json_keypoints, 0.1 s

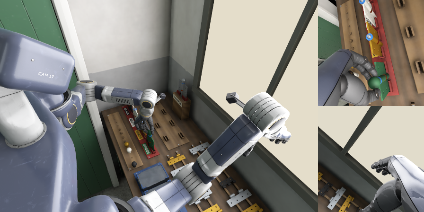R 581 -199 1259, 0 0 -100, 100 0 0, 96, tips 15 -12 123, 21 106 124, 4 106 125, -13 107 122, -28 104 102. L 439 244 990, 9 -40 -91, 21 -89 41, 23, tips 14 -27 125, 24 -65 125, 7 -65 125, -10 -41 66, -21 -39 59. Base. Camera 111 -338 1749, 42 63 -66, 83 -55 0
{"right": {"points": [581.7, -198.7, 1378.6, 523.5, -199.0, 1258.7, 639.5, -199.0, 1258.5], "thumb": [15.0, -12.1, 123.1], "index": [21.1, 105.7, 124.2], "middle": [4.0, 106.3, 125.3], "ring": [-12.5, 106.7, 121.6], "little": [-28.1, 104.4, 102.2]}, "left": {"points": [428.0, 291.3, 1100.0, 443.8, 224.7, 999.1, 434.7, 263.0, 981.6], "thumb": [14.5, -27.0, 124.7], "index": [24.0, -65.5, 125.1], "middle": [6.6, -64.6, 125.3], "ring": [-9.7, -40.7, 66.4], "little": [-21.0, -39.4, 59.4]}, "base": [0.0, 0.0, 0.000]}

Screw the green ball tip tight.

{"right": {"points": [581.7, -198.5, 1378.6, 523.5, -198.7, 1258.7, 639.5, -198.7, 1258.5], "thumb": [14.9, -12.0, 123.1]}, "left": {"points": [428.0, 292.0, 1099.9, 443.8, 227.1, 998.3, 435.1, 262.5, 982.2], "thumb": [15.7, -26.4, 124.5], "index": [24.0, -61.5, 125.1], "middle": [6.6, -59.6, 125.3], "ring": [-9.7, -40.6, 66.5], "little": [-20.7, -39.4, 59.4]}, "base": [0.1, 0.0, 0.000]}
